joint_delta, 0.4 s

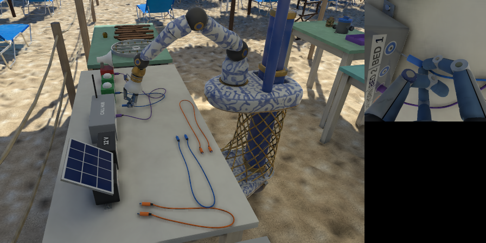R joints -28 51 -36 96 54 29 146, 641 10 35, 34 -3 -94, -94 7 -34, 13, tips 0 28 103, 7 0 137, -8 0 138. Torso joints 523. Base. Camera 656 1270 735, -20 -82 -54, -97 23 1

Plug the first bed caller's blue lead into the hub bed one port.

R508525488445483543524498t500500499i487499492m514498492 B500500500
